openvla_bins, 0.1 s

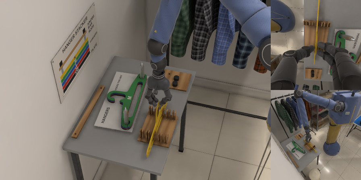R 116 60 2072, 4 71 70, -96 -18 23, 8, tips 0 -16 176, 15 14 178, -15 14 178. Base. Camera 2504, -3 -71 -71

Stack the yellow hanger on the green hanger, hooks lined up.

128 130 130 128 128 128 13 128 128 128 128 128 128 128 128 128 128 128 128
